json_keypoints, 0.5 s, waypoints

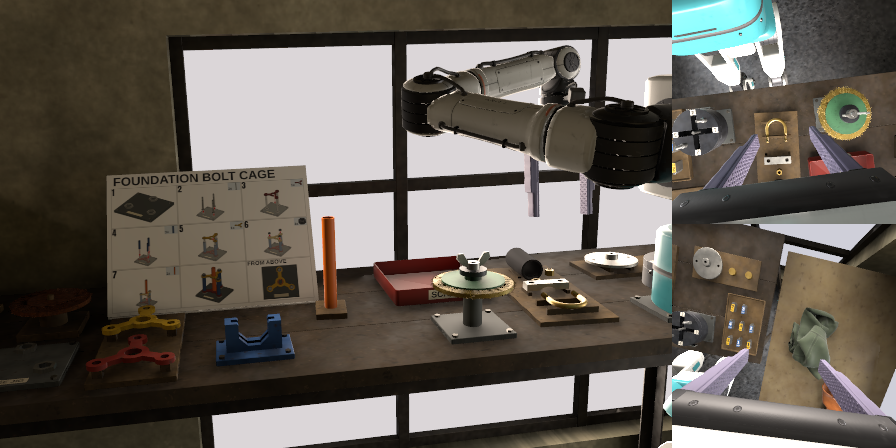R 347 -480 324, 0 0 -100, 0 -100 0, 128. L 364 130 208, -15 3 -99, 4 100 2, 92. Base. Camera -718 797 471, 95 -22 -22, -23 -97 -3
{"right": {"points": [347.1, -480.0, 443.6, 347.2, -406.1, 323.5, 347.1, -554.1, 323.6]}, "left": {"points": [382.3, 126.3, 326.7, 366.3, 185.5, 209.4, 361.5, 73.7, 207.0]}, "base": [0.0, 0.0, 0.000]}

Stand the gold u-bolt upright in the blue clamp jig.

{"right": {"points": [347.3, -480.0, 443.5, 347.3, -406.0, 323.5, 347.3, -554.0, 323.5]}, "left": {"points": [477.1, 85.2, 173.9, 416.3, 150.9, 76.3, 399.8, 40.1, 76.3]}, "base": [0.0, 0.1, 0.000]}
